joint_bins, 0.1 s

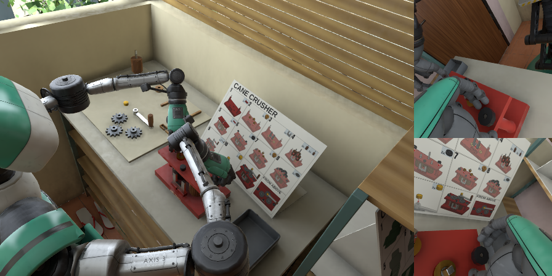R joints 123 51 -106 115 66 -95 105, 534 -220 136, 0 1 -100, 72 -69 -1, 44, tips 15 17 125, 24 76 125, 6 76 125, -10 40 66, -22 39 59. L joints 102 9 -80 48 121 -97 -86, 555 -16 137, -1 0 -100, 64 77 -1, 44, tips 15 -17 125, 24 -76 126, 6 -76 125, -10 -40 66, -21 -39 59. Torso joints 179. Base. Camera 47 -529 846, 59 43 -68, 66 -75 9

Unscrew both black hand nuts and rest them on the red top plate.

128 128 128 128 128 128 129 118 128 128 128 128 128 128 128 128 128 128 128 128 128 128 128 128 127 128 126 128 128 127 116 128 128 128 128 128 128 128 128 128 128 128 128 128 128 128 128 128 128 128
